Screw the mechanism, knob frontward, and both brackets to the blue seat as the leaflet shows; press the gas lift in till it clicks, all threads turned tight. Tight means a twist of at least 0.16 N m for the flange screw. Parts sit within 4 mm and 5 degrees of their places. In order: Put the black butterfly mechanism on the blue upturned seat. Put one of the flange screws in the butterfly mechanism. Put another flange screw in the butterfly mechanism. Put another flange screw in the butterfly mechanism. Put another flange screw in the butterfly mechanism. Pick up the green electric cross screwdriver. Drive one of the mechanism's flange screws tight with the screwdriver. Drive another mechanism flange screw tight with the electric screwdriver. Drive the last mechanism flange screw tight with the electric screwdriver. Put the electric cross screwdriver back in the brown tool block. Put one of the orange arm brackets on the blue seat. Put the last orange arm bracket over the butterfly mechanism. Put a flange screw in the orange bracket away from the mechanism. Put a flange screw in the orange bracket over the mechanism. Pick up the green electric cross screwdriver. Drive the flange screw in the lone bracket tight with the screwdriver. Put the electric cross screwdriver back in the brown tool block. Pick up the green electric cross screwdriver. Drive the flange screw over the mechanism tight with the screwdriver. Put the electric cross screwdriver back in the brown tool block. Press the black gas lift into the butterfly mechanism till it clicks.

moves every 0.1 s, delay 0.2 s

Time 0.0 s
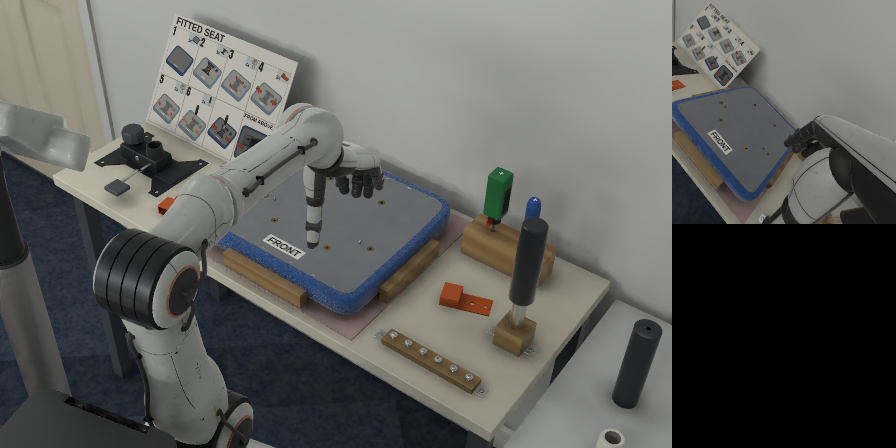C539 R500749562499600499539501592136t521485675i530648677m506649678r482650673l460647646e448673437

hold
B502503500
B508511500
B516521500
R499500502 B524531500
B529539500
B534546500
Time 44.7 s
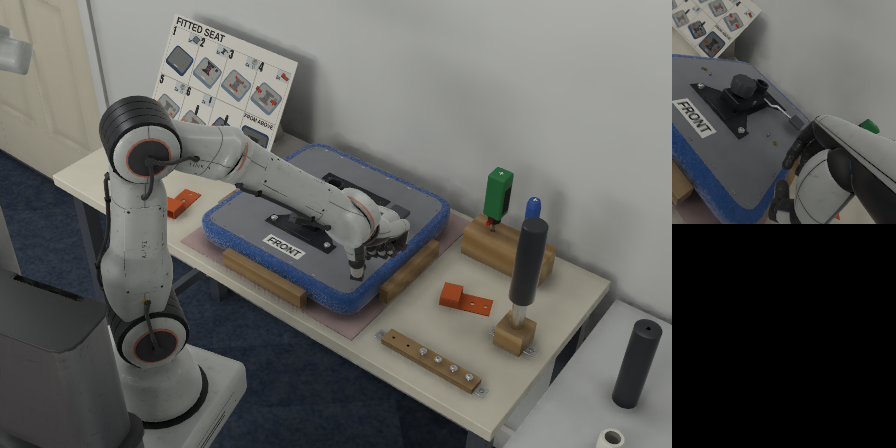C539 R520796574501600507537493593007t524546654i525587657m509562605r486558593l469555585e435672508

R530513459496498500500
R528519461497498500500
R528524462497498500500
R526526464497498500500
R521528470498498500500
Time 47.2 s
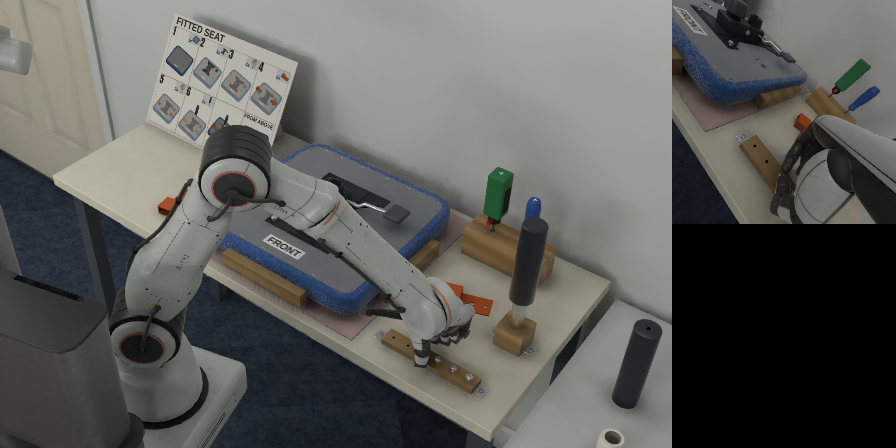C539 R546818540500600500531500595000t524553654i526578656m509562599r486558589l470556580e466682505

R500490500t501504499m500500496r500501496l500501497
R499489500m500500496r500501496l500501497
R499491500i500497499m500501497l500501497
R499494500m500501497r499501498
hold
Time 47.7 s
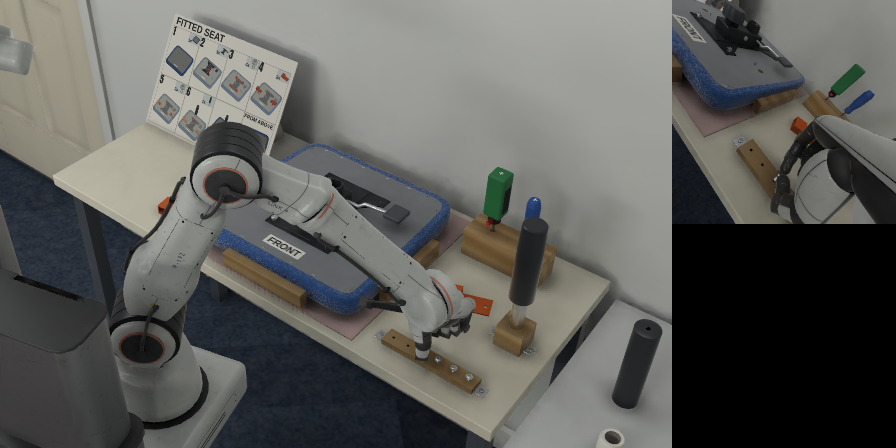C539 R546813540500600500531500595000t525554654i527578657m509562593r486559583l470558575e463680505

hold
hold
R500494507500498500500
R500488516500497500500
R500482527500495500500
R500479536501493500500
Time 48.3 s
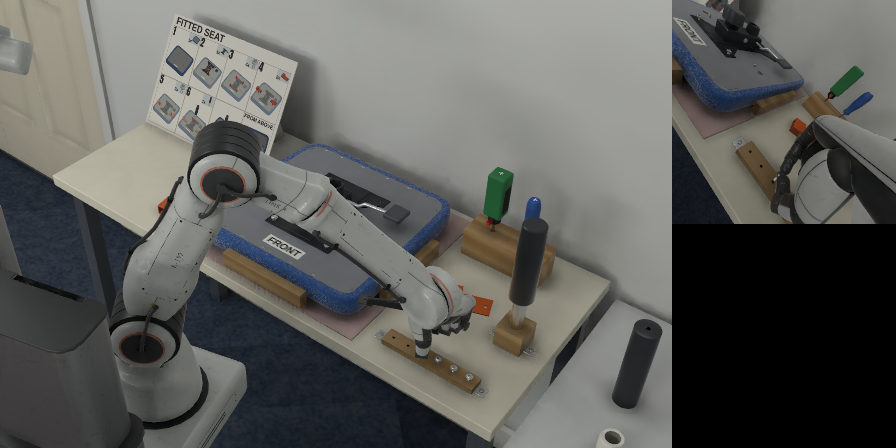C539 R546810543500600500528500596000t525554654i526577657m509563591r485559582l469558574e462680506

R500476542501492500500
R500475545501492500500
R501474545502492500500
R501475545502492500500
R498477546502492500500
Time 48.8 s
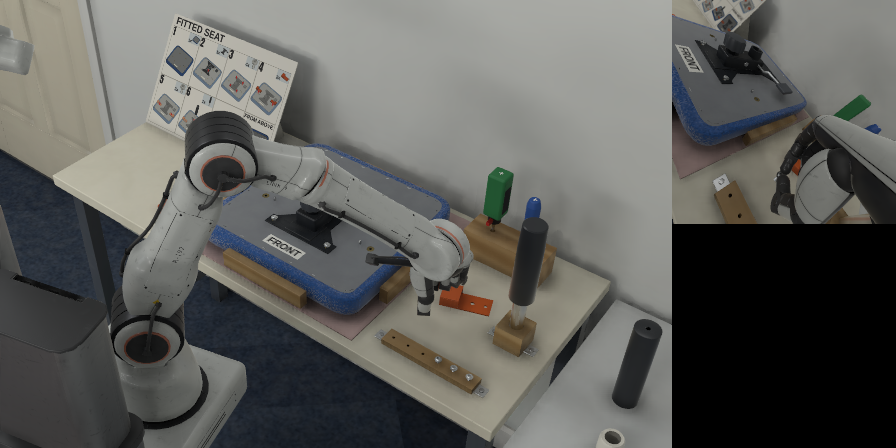C539 R546799563499600500516500599000t525554654i526577657m509563591r485559582l469558574e460680512

R495480548502491501500
R492485548502491501500
R490490548502492500500
R486494549502492500500
R484497549502491500500
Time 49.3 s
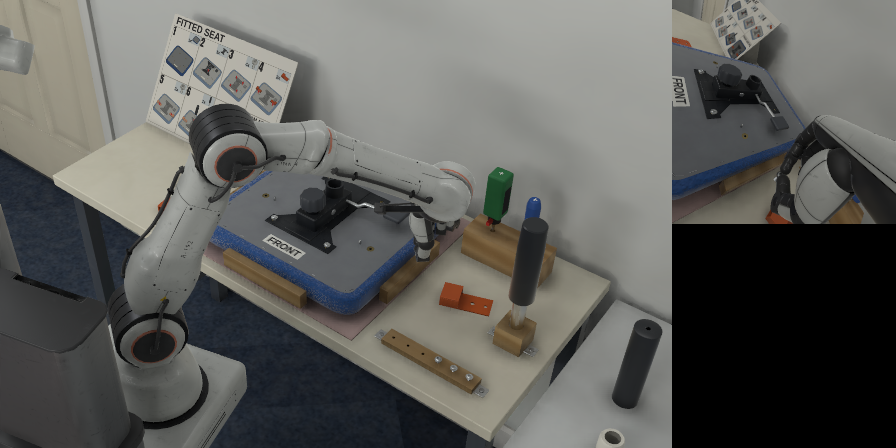C539 R543789589498600502499498600000t525554654i526577657m509563591r485559582l469558574e462682520

R482499549502491500500
R482500548503492500500
R482500548503492500500
R482500548503492500500
R480500547502492500500
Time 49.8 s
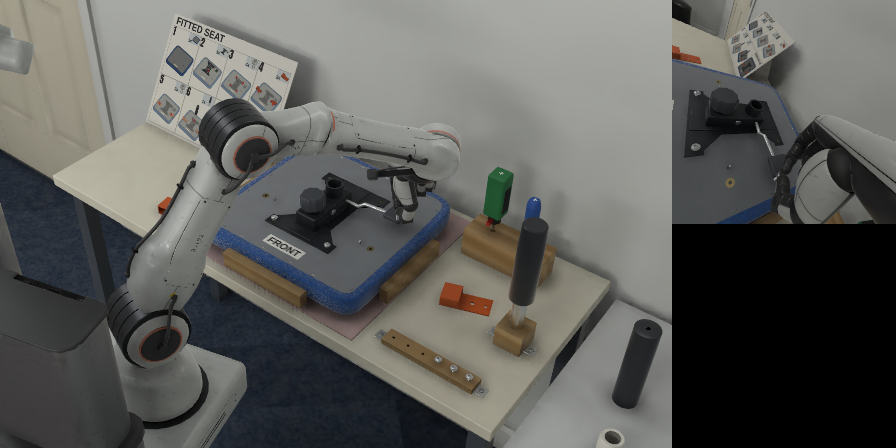C539 R534788616497600503483497598000t525554654i526577657m509563591r485559582l469558574e465687531

R478502545502492500500
R474504544503492500500
R471506541503492500500
R469507540502492500500
R468508540502491500500
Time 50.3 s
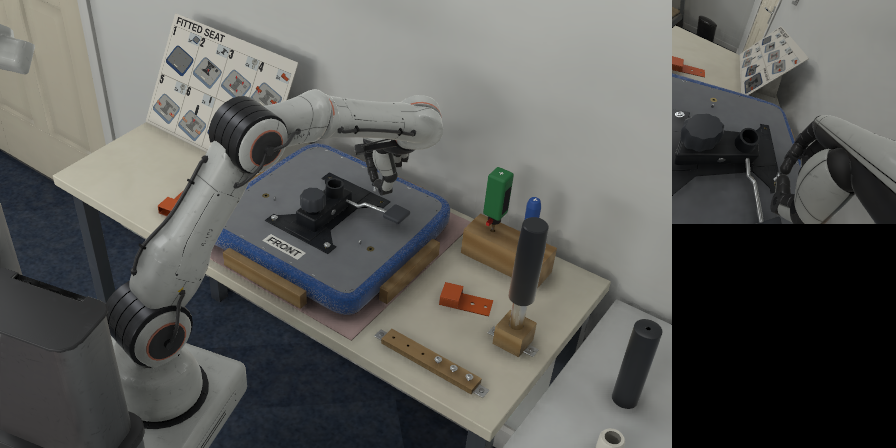C539 R521790641496600504468495594000t525554654i526577657m509563591r485559582l469558574e466693544

R468508539503491500500
R469508537503492500500
R473509532502494500500
R478512525502495500500
R488514513
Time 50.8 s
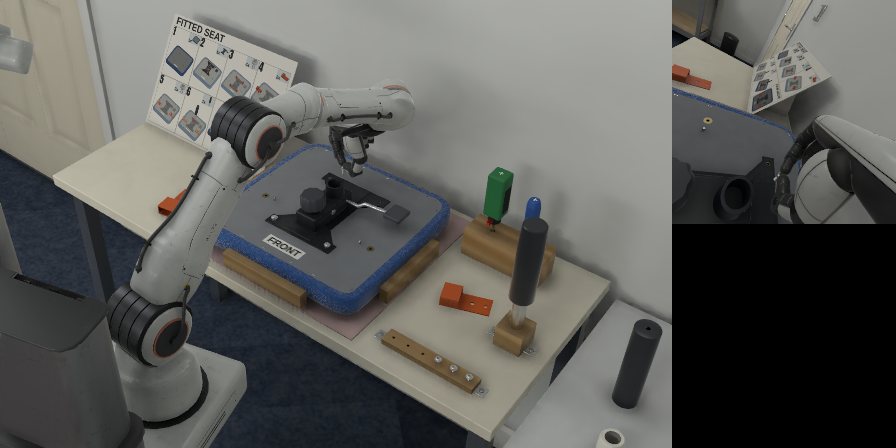C539 R503795662495600505453493588000t525554654i526577657m509563591r485559582l469558574e465701556

R496513504
R501508499
hold
hold
hold
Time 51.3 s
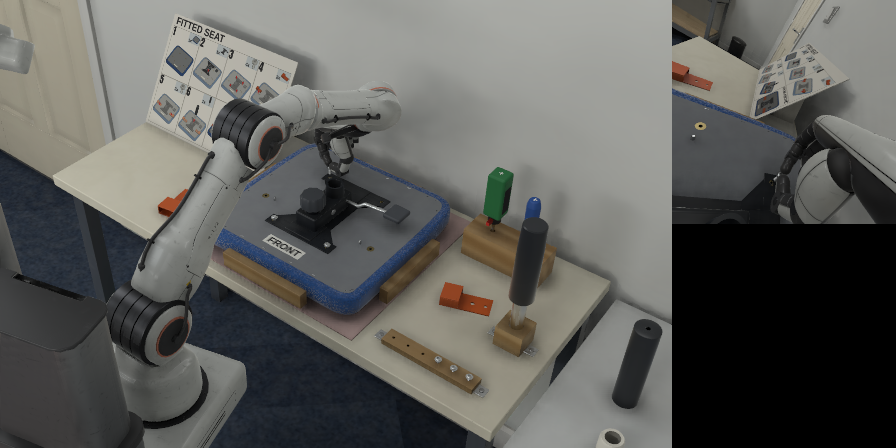C539 R499801667495600507450492586000t525554654i526577657m509563591r485559582l469558574e465703559

hold
hold
R500499498
hold
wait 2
R500502499499499500500
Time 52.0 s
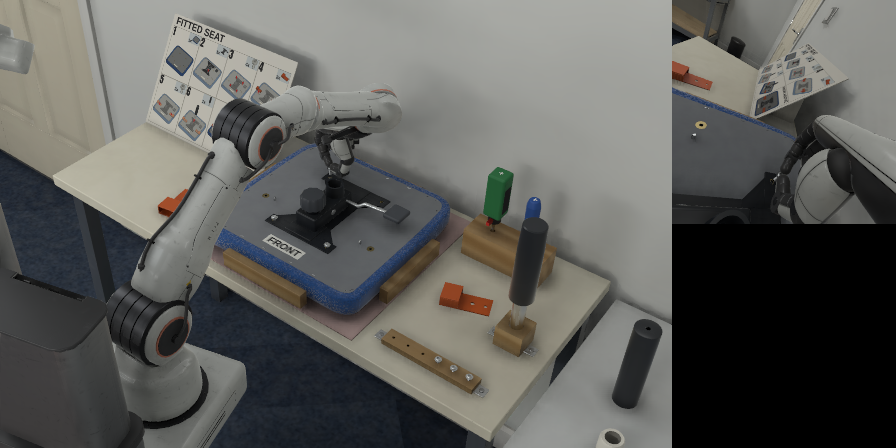C539 R499801667495600507450492586000t525554654i526577657m509563591r485559582l469558574e465703558

R500505499
R500506499
R499504499
R499503499
R500503500
R500502500
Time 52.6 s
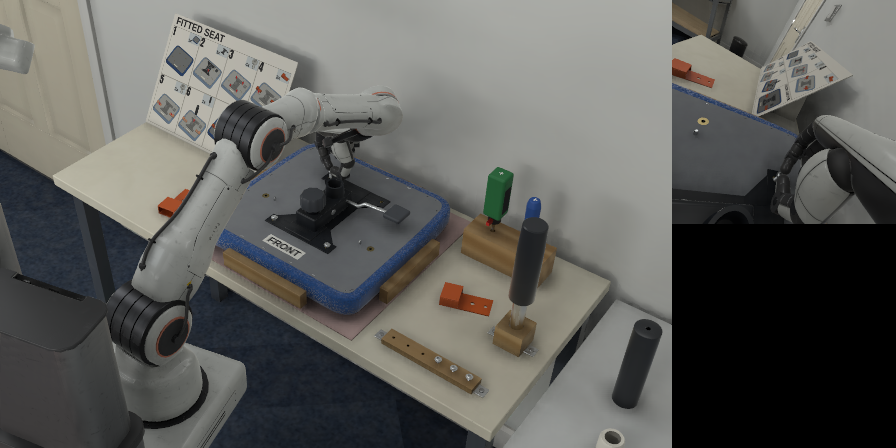C539 R499804667495600506449492586000t525554654i526577657m509563591r485559582l469558574e465705559

hold
hold
Rt500503499r500501499
Rt500501500i500499500
Rt500499500i500501500r500499500
Rt500498500r500499500
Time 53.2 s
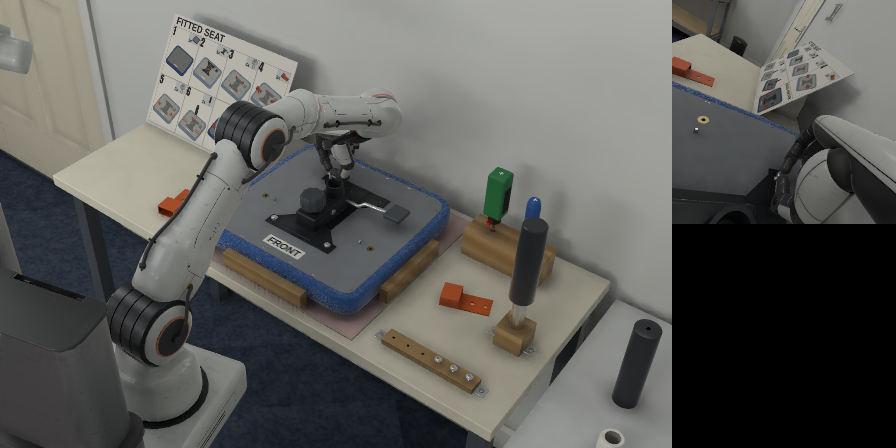C539 R499804667495600506449492586000t525554655i526578657m509563591r486560582l469558574e466705560

Rt500498500i500502500
Rt500497500i499503500
Rt500494500i499507500m500500502r500500502l500499502
Ri499507500m500500503r500500505
Rt500497500m500499510r500499505l501496505
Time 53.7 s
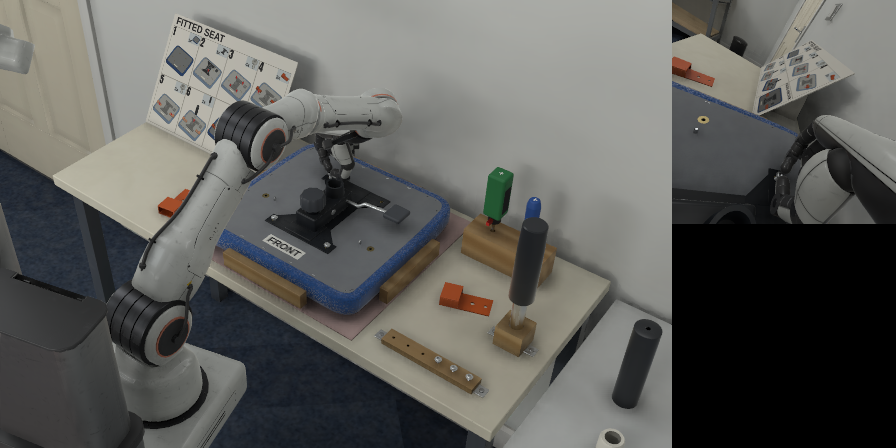C539 R499804667495600506449492586000t524550655i526581657m509563591r486559582l469558574e466705560

Rm500499510l502497505
Ri500500499m500500508r500500503l501498504
Rr500500503l500500503
R500497498m500500503r500500503
R501489497r500500503l501500502
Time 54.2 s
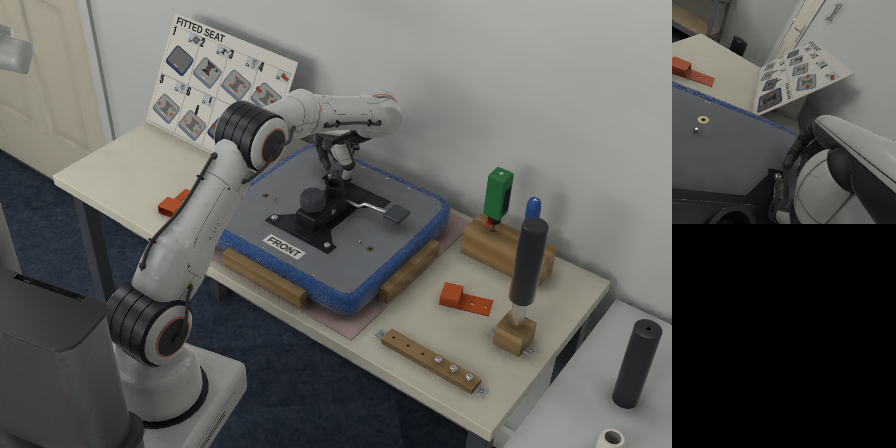C539 R499804667495600506449492586007t524546655i525587657m509562603r486558589l470554581e466705560

R504481494500501500500r500500503l501501502
R513480483499504500500
R523483470499506500500r500499502l500501502
R530484463500507500500
R532484461499508500500
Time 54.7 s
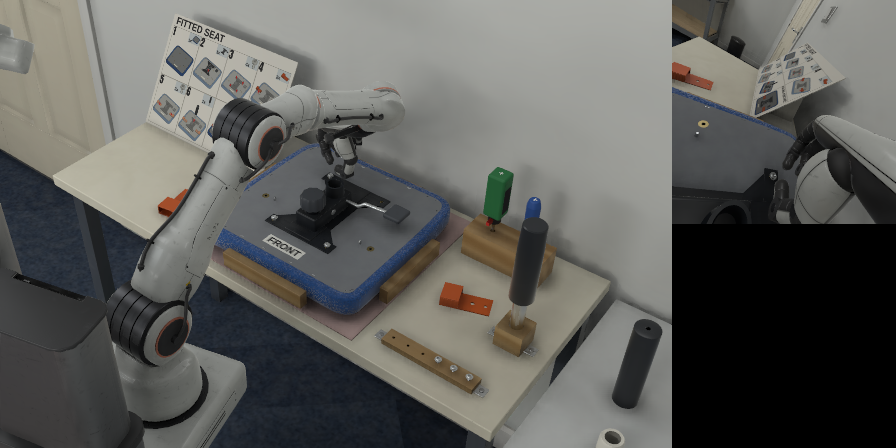C539 R505797660496600506454493588007t524546655i525587656m509561605r486557593l470555584e465700554

R533484460498508500500
R532484459498508500500
R530486459499508500500
R529487457499508500500
R527490455498508500500
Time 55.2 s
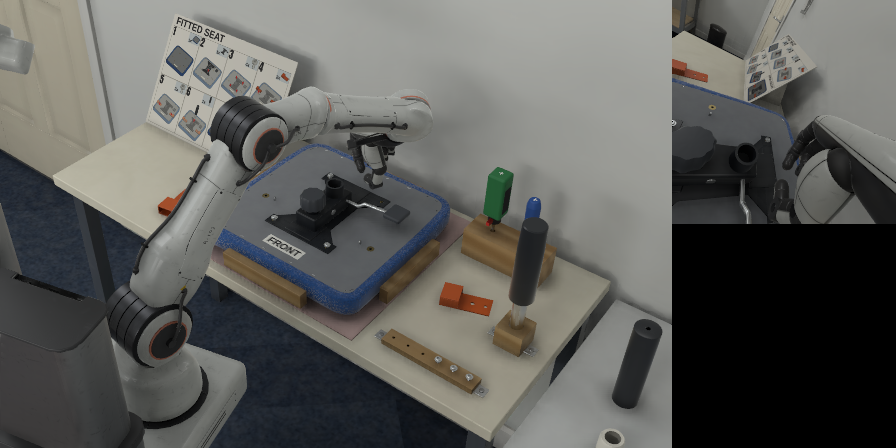C539 R523789639497600506468493595007t524546655i525587656m509561605r486557594l470556585e467692541

R524493453498508500500
R521497451498508500500
R519499450498508500500
R518500450498508500500
R518499450498508499500
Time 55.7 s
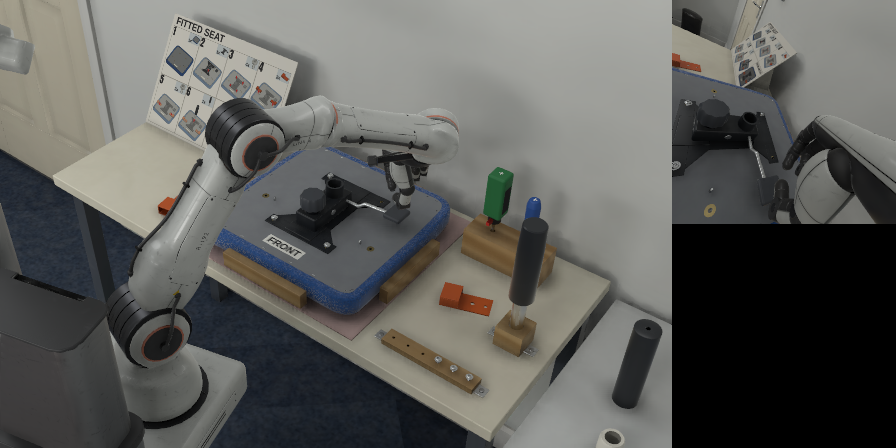C539 R537786614497600505483495598007t524546655i525587656m509561605r486557594l470556585e466686529

R518499449498508499500
R518500450498508500500
R516504449498508500500
R514508449498508500500
R509514449498508500500
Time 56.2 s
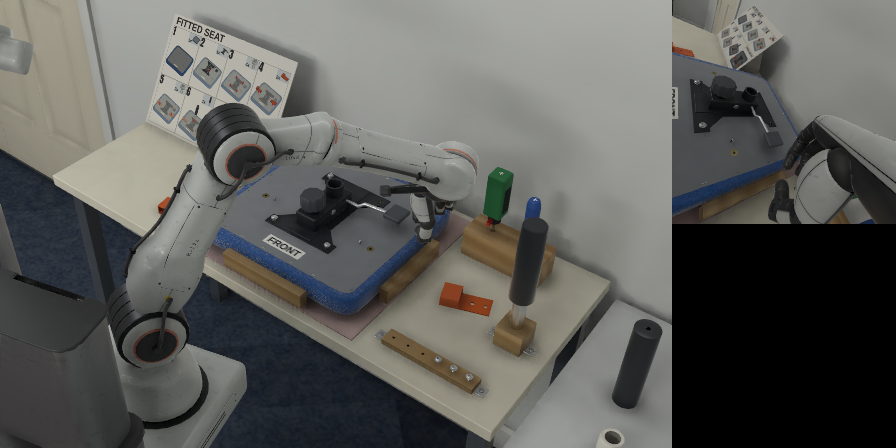C539 R547786587499600504499496600007t524546655i525587656m509561605r486557594l470556585e464682519

R506519450498508500500
R503523453498508500500
R501525454498508500500
R501527453498508500500
R501527454498508499500
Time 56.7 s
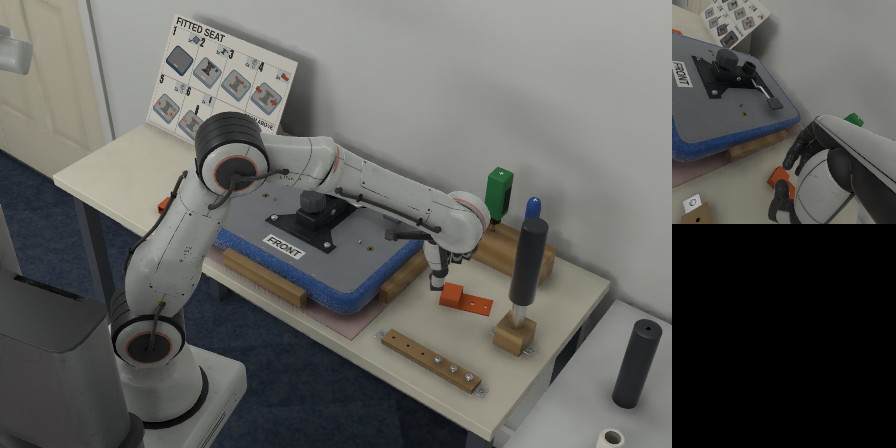C539 R551797560499600503515498599007t524546655i525587656m509561605r486557594l470556585e464681510

R500527454498508499500
R500526457498508500500
R500526466498506500500
R500524478498504500500
R499521489
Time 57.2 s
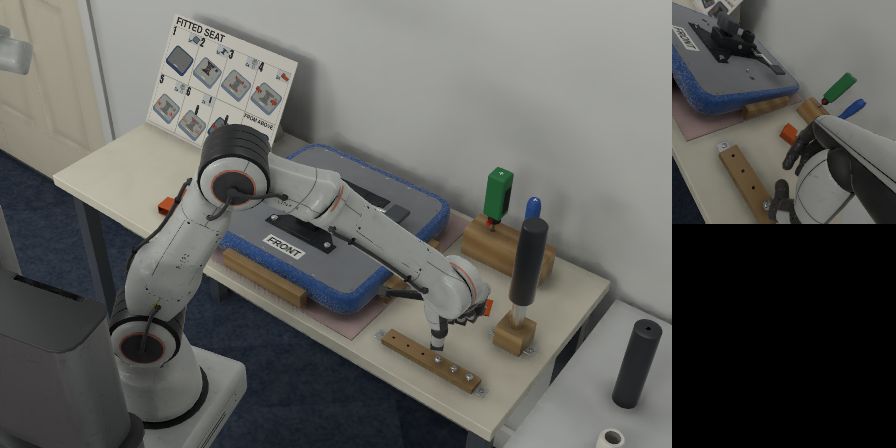C539 R553810538499600501528499596007t524546655i525587656m509561605r486557594l470556585e467683504

R499515497
R499508500499500499500
R499502501
hold
hold
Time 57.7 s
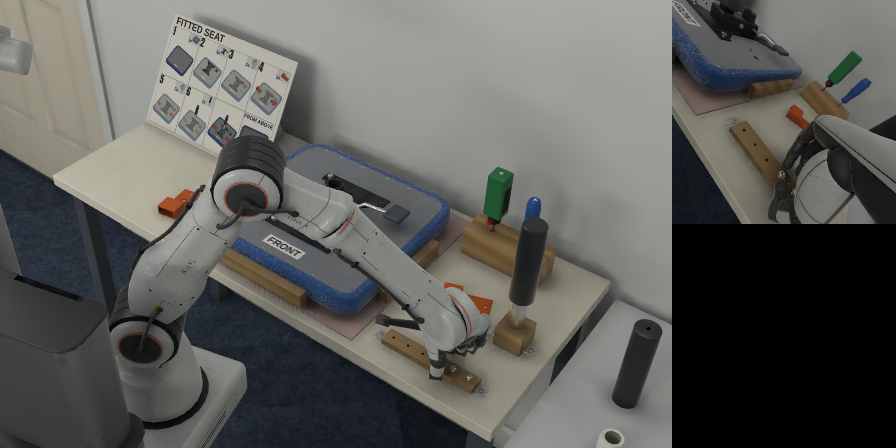C539 R553819534499600500530500595007t524546655i525587656m509561605r486557594l470556585e471685503

hold
hold
R499499501
hold
R499499501
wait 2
Rt500503500i500498500
Rt500505500i501495500
hold
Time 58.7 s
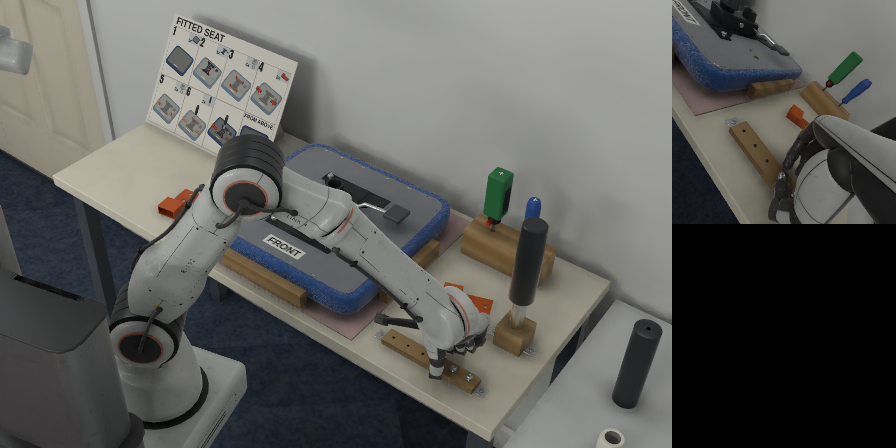C539 R552819534500600500530500595007t524546655i525587656m509561605r486557594l470556585e470685503

Rt500503500i501495500
Rt500503500i500495500
Rt500503500i500495500
R499500500t500500499i500499499r500500499l500500499
Rt501502498i501498498m500500496r500500496l500500496
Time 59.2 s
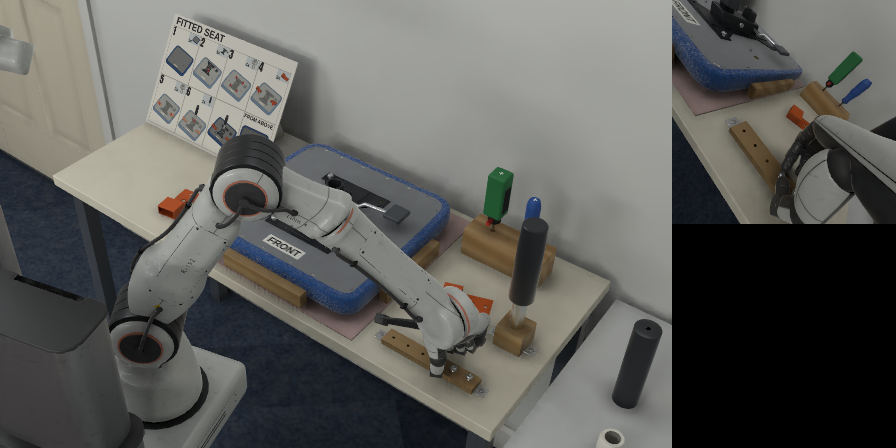C539 R552818534500600500530500595000t524551655i526580657m509561605r486557594l470556585e470685503

R499500500m500499495l501500496
R499497500t500503499i500497499m500500495r500500496l501501496
R499494500m500500495r500500496l501501496
R499492500m500500495r500500496
R499491500t500503499i500498499m500500496r500501496l500501497
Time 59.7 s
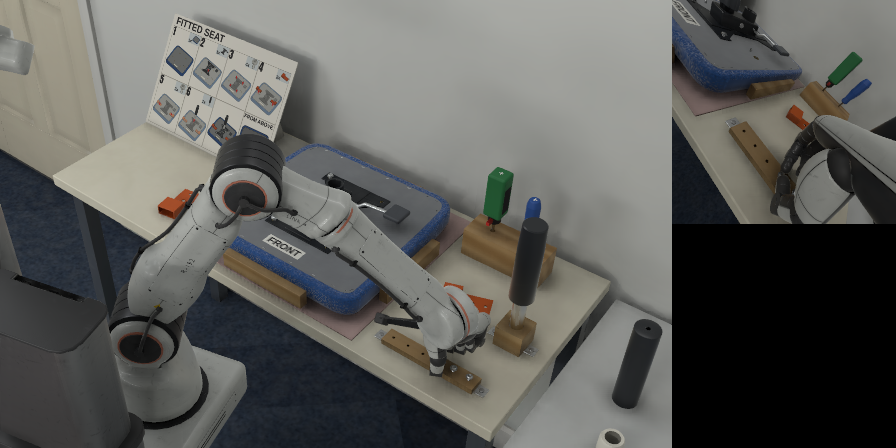C539 R552818534500600500530500595000t525553654i526579656m509561600r486557589l470556580e470684503

R499489500m500500496r500501496l500501497
R499489500i500497499m500501497l500501497
R499492501r499502498l500501498
Rm500502498r499502498
R500499500
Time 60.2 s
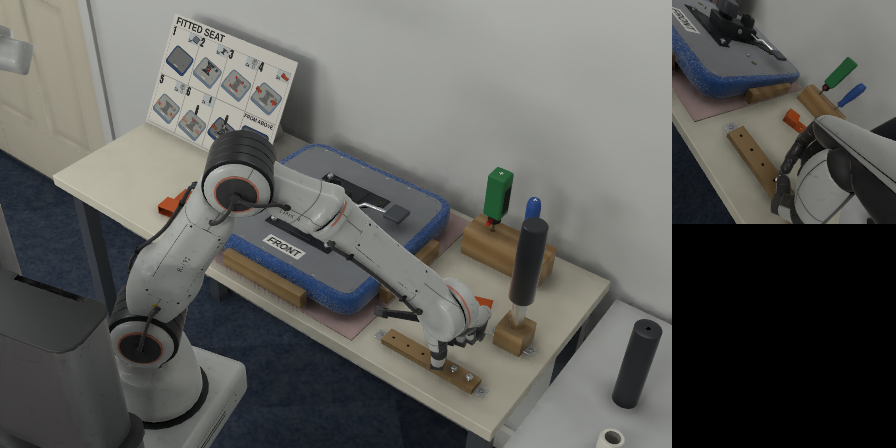C539 R552813534500600500530500595000t524553654i526578656m509562593r486558583l470558575e467683503

hold
hold
hold
R498493507500498500500
R496486514500495500500
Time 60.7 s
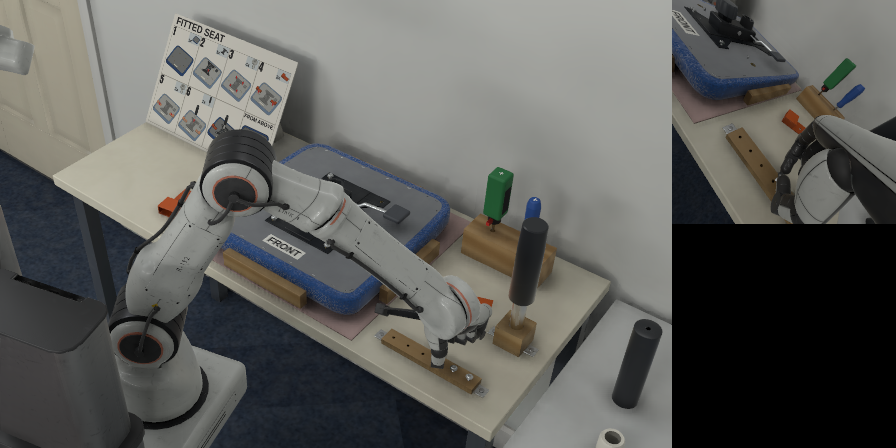C539 R552813534500600500530500595000t524553654i526578656m509564591r486559582l469559574e467683503

R494479524500491500500
R493476533501488501500
R492472539501486501500
R491471542501485501500
R490471543501485501500
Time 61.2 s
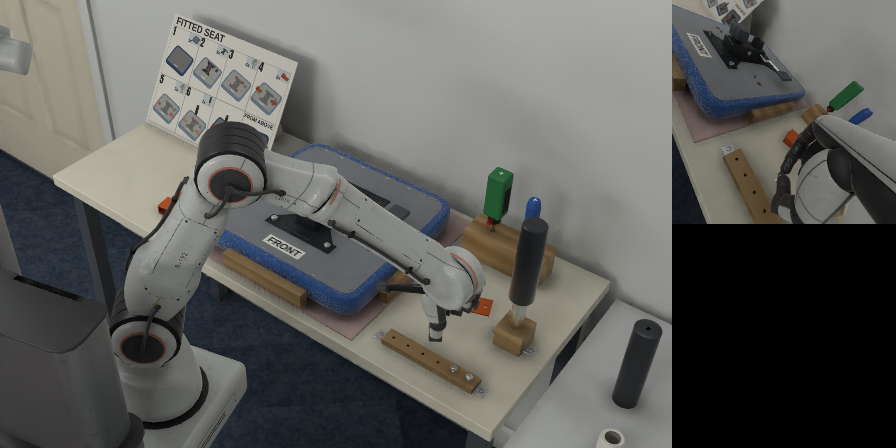C539 R549800551500600500510500599000t524553654i526578656m509564591r486559582l469559574e464681507

R490473544501484501500
R490479545501484501500
R490484548502484502500
R490492550502485502500
R490497550502485501500
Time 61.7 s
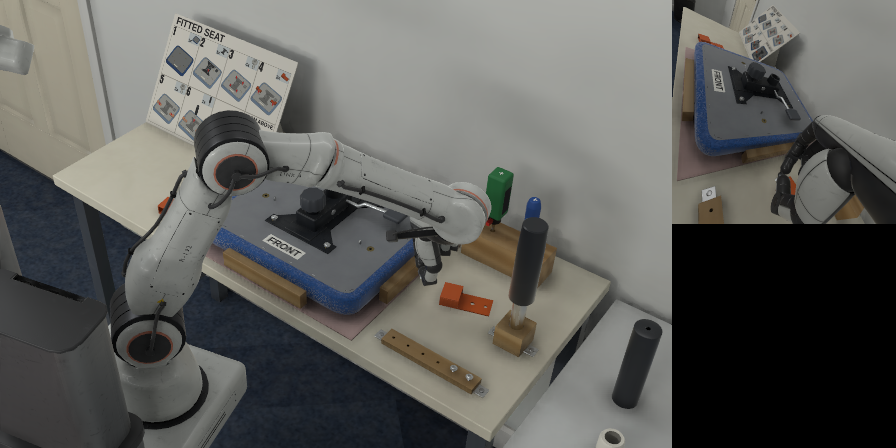C539 R544789573498600501483499599000t524553654i526578656m509564591r486559582l469559574e465682515

R489499550501485501500
R489499550501485501500
R489499550502485501500
R489499550502485500500
R489499550502485500500
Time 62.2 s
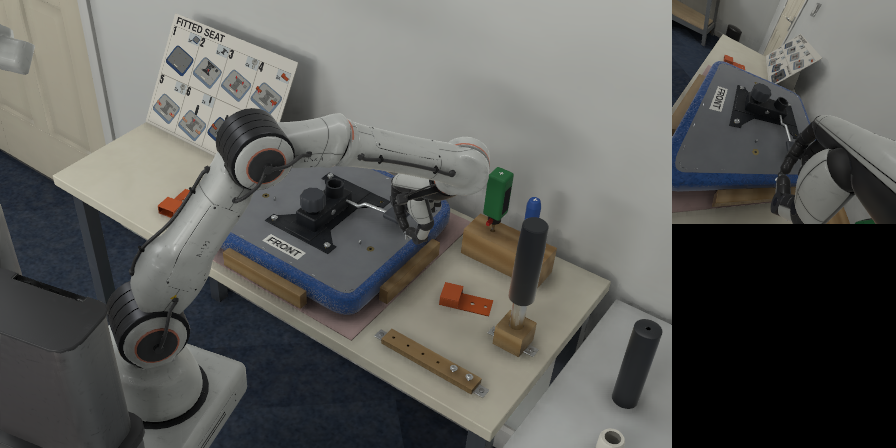C539 R537789603496600501453498588000t524553654i526578656m509564591r486559582l469559574e472690529

R489500550502485501500
R489500550502485501500
R489500550502486500500
R490502546502486500500
R491506543501486500500
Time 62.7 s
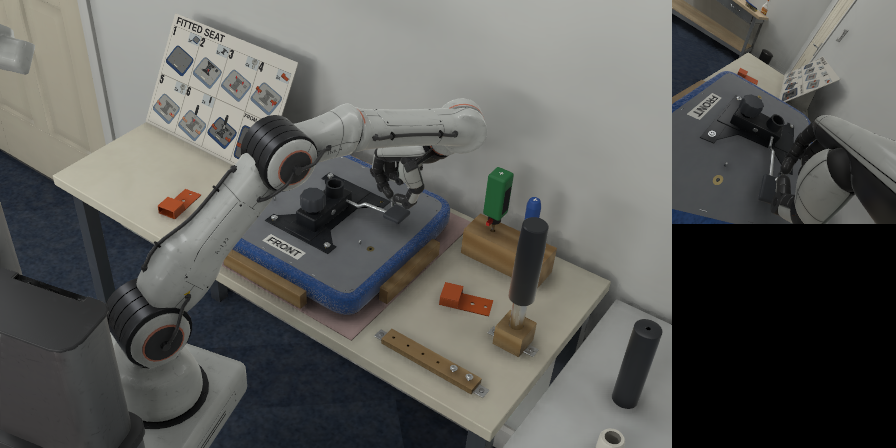C539 R531789630495600501430496571000t524553654i526578656m509564591r486559582l469559574e479705546

R493515533501488500500
R494525523501490501500
R498525511501494501500
R499520504501498500500
R500510500
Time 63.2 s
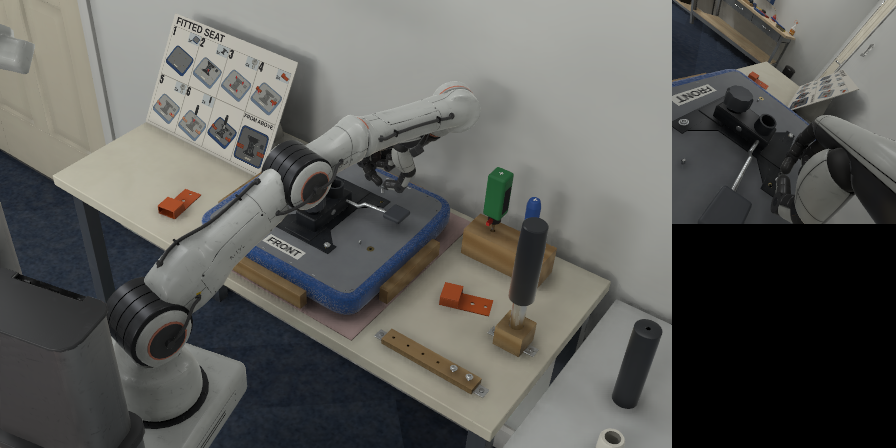C539 R527799644494600500418494557000t524553654i526578656m509564591r486559582l469559574e485728560

hold
hold
hold
hold
hold
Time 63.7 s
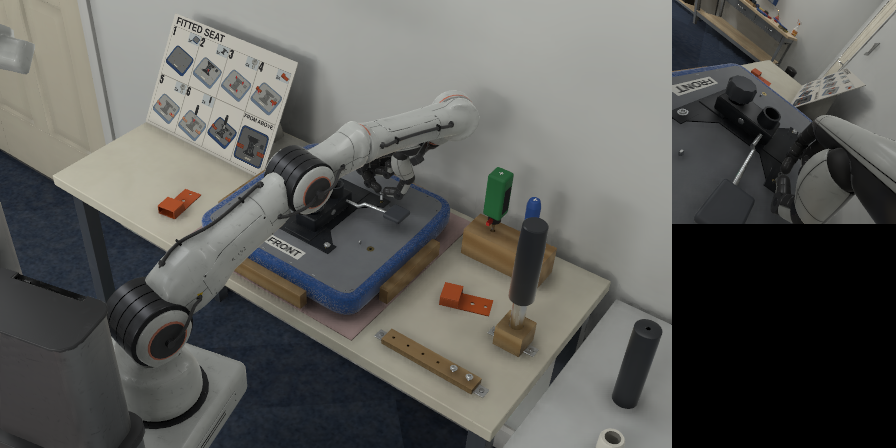C539 R527801644494600501418494557000t524553654i526578656m509564591r486559582l469559574e485728560

R500499498
hold
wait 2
R499501500
R498504501499500500500
R498505501
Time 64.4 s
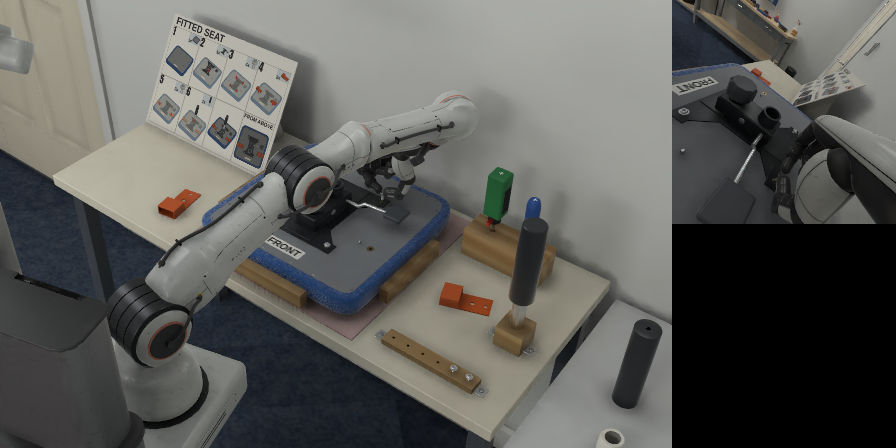C539 R528801644494600501418494557000t524553654i526578656m509564591r486559582l469559574e485728559

R499504500
R500503499
R499503499
R499502499
hold
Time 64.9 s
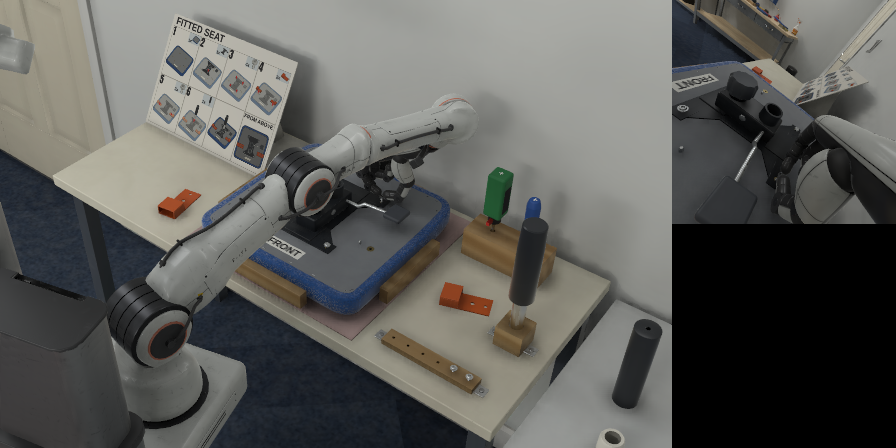C539 R527805644494600500418495557000t524553654i526578656m509564591r486559582l469559574e486729560

hold
Rt500501500i500498500
Rt499500500i500499500
Rt500499500i500501500
Rt500498500i500502500
Rt501497500i500503500
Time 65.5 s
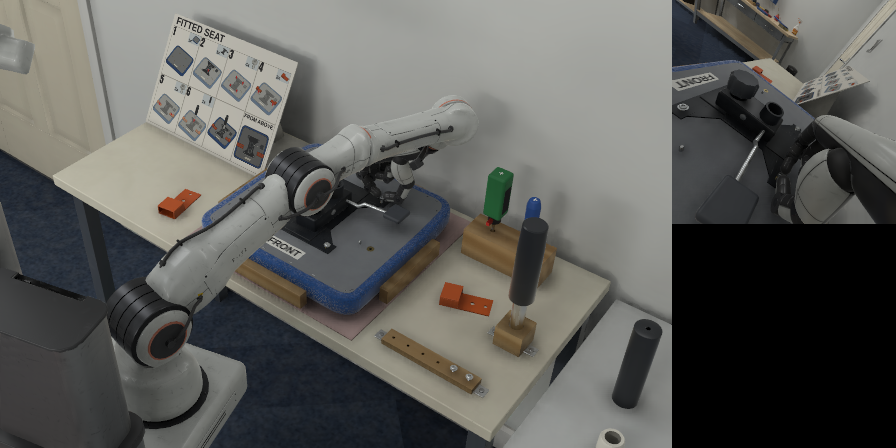C539 R527805644494600500418495557000t524553654i526578657m509564591r486559582l469559574e486729560

Rt500497500i499503500
Rt500496500i499506500m500499505r500499503l501498503
Rm500499508r500500505l501497504
Rm500499505r500499504l501497505
Ri500501500m499500503r500500503l501498504
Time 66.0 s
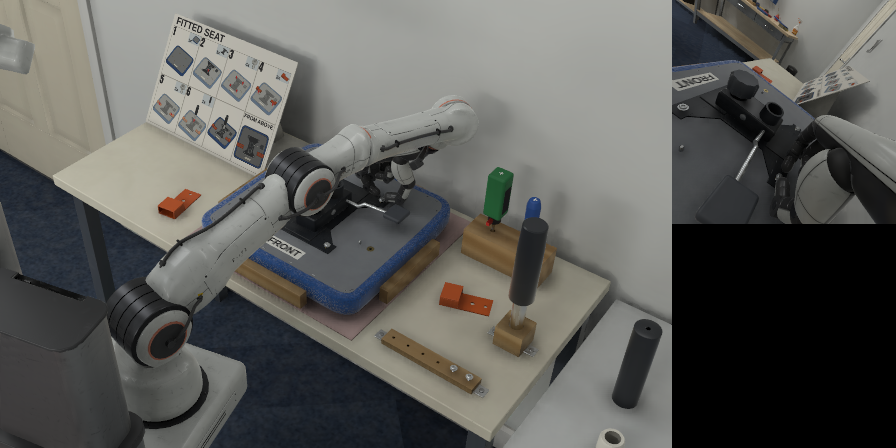C539 R527805644494600500418495557005t524548654i525585657m509562596r486558585l470556577e486729560

Rm499500503r500500503l500500502
Rr500500503l500500503
R499495499m500500503r500500503
R499489499m500500503r500500503l501500503
R501482498m500500503r500500503
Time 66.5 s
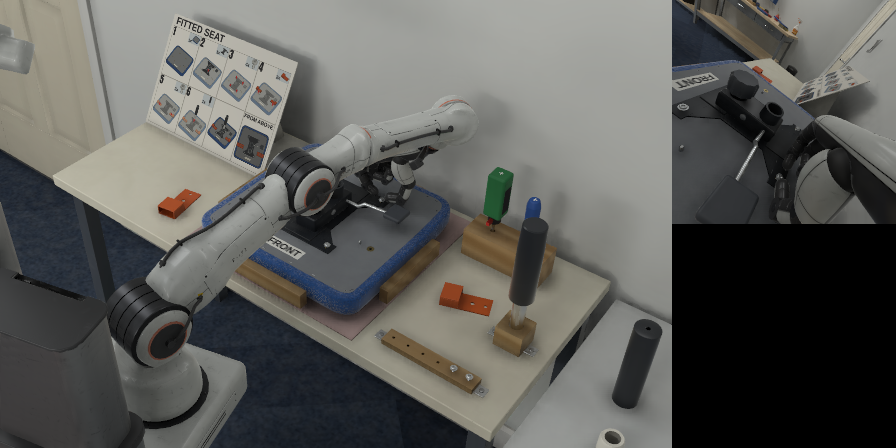C539 R527804644494600500418495557006t524547654i525587657m509562601r486558590l469555582e485729560

R504478497m500500503r500499502
R506480496m500500503
R507487495499500500500r500499501
R505494495
R502498497
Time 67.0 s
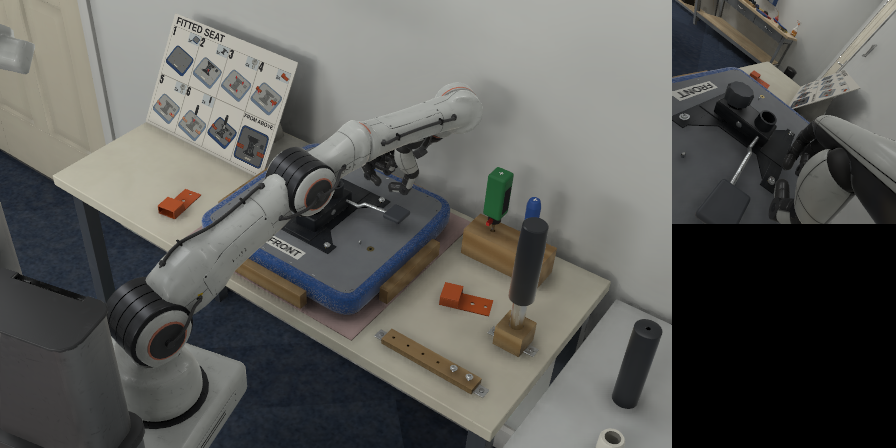C539 R530795643494600500418495557006t524547654i525587657m509561605r486557593l470555584e487730559

hold
hold
Ri500501500
Rt501495506i499505506m500500505r500500501
Rt500480518i498525519m499504528r499499519l501498505
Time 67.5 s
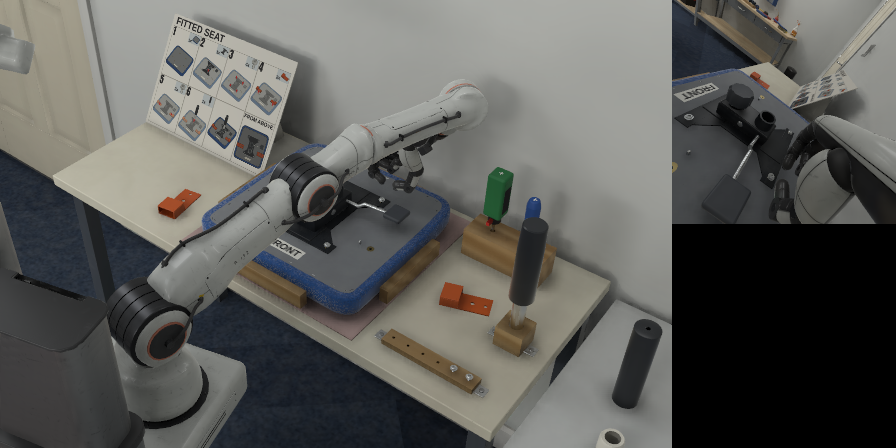C539 R531795642494600500418495557007t524546655i525588657m509561606r486557594l470555584e487732560

Rt500457522i502546521m497533559r498515555l501501537
Rt498450513i501545510m495576561r495562573l496534565
Rt498462502i506531500m499571537r498583553l488583554
Rt498481498m501543509r499564518l490585519
Ri504506499m501520500r501531500l496547495
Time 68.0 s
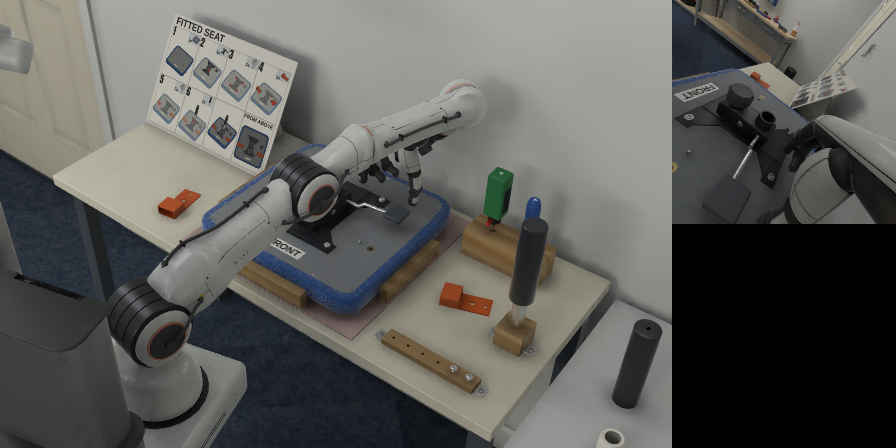C539 R531795642494600500418495557124t523491677i526642678m505629678r482614673l465594654e487732560

Ri501502500r500515498l500514494
Rl500507496
R499498499t500502501i500493502m500497500r500498499l500503499
R502492498500503500500t500508501i500488501m500490500r500490500l500497502
R504485497500507500500t500512501i500488500m500488500r500489500l500493504
